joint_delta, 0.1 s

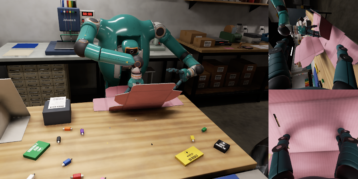R joints 81 33 -80 95 78 -79 -8, 421 -25 16, 1 0 -100, 5 100 0, 126, tips 0 -75 145, 12 74 147, -12 74 147. L joints 4 52 -4 106 126 -62 -82, 370 214 107, 22 -95 -21, -1 22 -98, 126, tips 0 76 146, 12 -74 147, -12 -74 147. Torso joints 485. Base. Camera 1390 -321 564, -87 26 -43, 26 96 5

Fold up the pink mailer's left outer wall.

R494498494496492507497492t500513504i500492503m500496501 L419504548507545468452500t500500500 T499
